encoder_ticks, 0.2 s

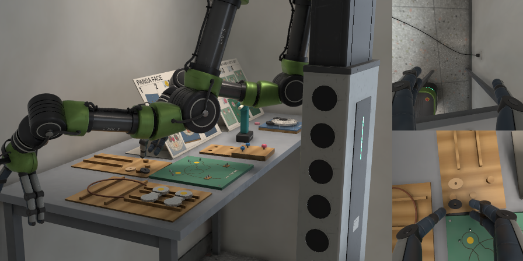R joints -43 0 101 26 -63 114, 425 131 73, 33 8 -94, 14 -99 -3, 42, tips 0 -30 145, 12 29 147, -12 29 147. L joints 62 11 88 39 -72 112, 391 647 66, 12 12 -99, 99 -1 12, 126, tips 0 75 145, 12 -74 147, -12 -74 147. Torso joints 683. Base. Camera -563 1332 495, 55 -81 -23, -83 -56 0
1556,2053,3198,2345,1327,3349,42,0,-30,145,12,29,147,-12,29,147,2753,2171,3052,2497,1228,3320,126,0,75,145,12,-74,147,-12,-74,147,683,0,0,2048

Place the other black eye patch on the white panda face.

1551,2056,3161,2363,1369,3341,42,0,-30,145,12,29,147,-12,29,147,2753,2171,3052,2497,1228,3320,126,0,75,145,12,-74,147,-12,-74,147,683,0,0,2048
